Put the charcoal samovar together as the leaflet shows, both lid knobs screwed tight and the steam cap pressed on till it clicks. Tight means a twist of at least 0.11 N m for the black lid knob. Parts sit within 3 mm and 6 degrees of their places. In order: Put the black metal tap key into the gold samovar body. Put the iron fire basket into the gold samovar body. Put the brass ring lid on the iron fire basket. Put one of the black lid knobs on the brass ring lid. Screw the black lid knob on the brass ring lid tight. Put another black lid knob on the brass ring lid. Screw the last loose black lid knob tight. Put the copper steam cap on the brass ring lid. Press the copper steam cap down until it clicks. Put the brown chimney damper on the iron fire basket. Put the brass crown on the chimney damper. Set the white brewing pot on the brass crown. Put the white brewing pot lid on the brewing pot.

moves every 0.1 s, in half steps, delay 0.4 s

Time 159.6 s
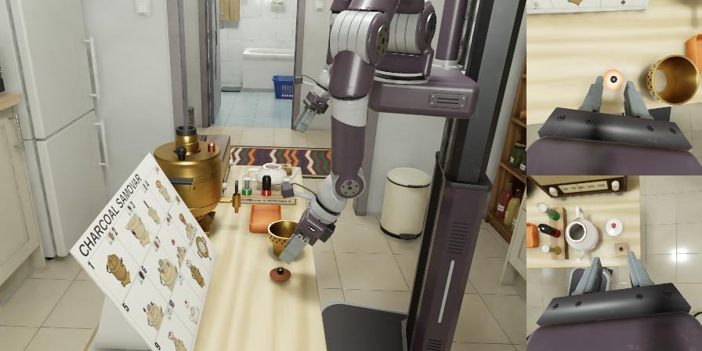C523 R532614618450587494488500599046e569495615 L515643461453587514529500596039e541523450

L498522500
L502512500
L502506501
hold
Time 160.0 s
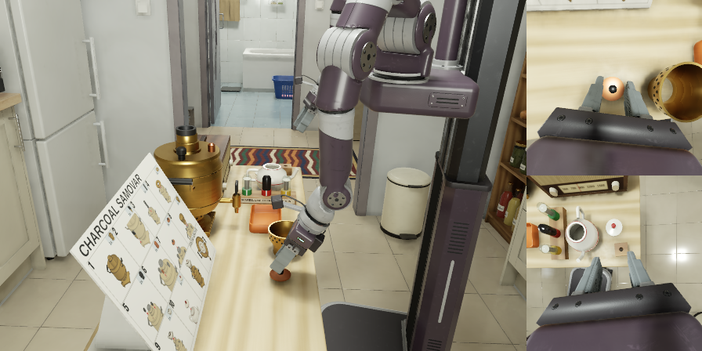C523 R532614618451587494488500599046e569495615 L511651463453587515529499596039e538531453

hold
L500498500500500502462
hold
L502498500
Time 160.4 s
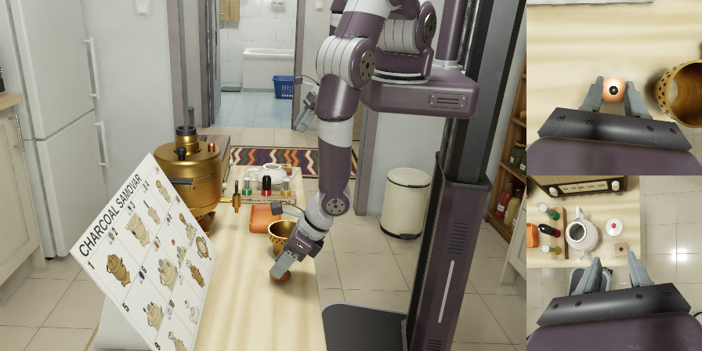C523 R532614618451587494488500599046e569495615 L511653463453587515529500596039e538533453

hold
hold
hold
L500484502
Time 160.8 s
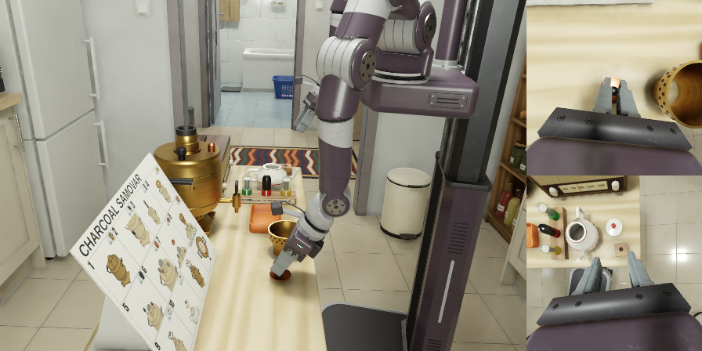C523 R532614618451587494488500599046e569495615 L511653463452586515529500596014e538533453

L499468502
L492444510500504500500
L484424518500508500500
L478410528502510500500
L471404534502512500500
L462406540502512500500
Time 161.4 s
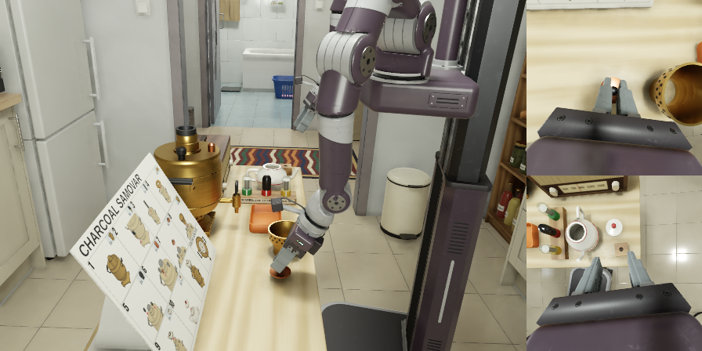C523 R532614618451587494488500599046e569495615 L511649463452587515529500596014e537527453

L454412546502512501500
L447422554502514501500
L444428557502514501500
L442430559502512501500
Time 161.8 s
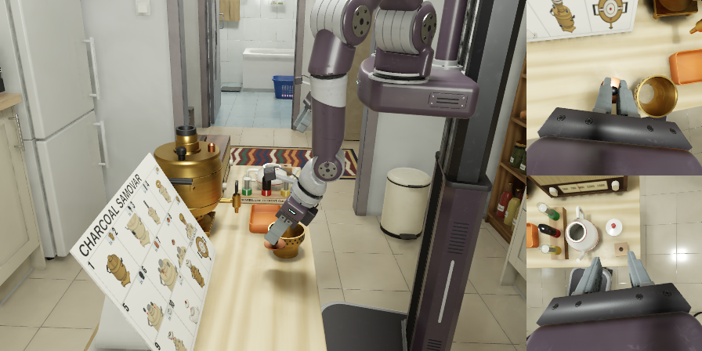C523 R532614618451587494488500599046e569495615 L505630468454587518536500593014e533507460

L438428560500512502500
L440430560500514500500
L440430560502514500500
L440430558502512501500
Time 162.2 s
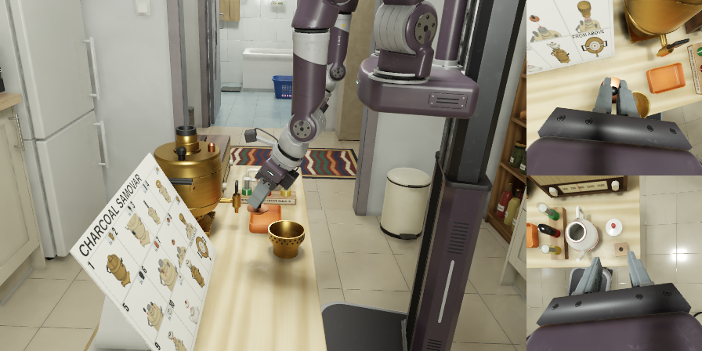C523 R532614619451587494488500599046e569495615 L494614479456587522544500590014e528492472

L440430558502512501500
L440430558502512500500
L442430557502512500500
L442432557502512500500
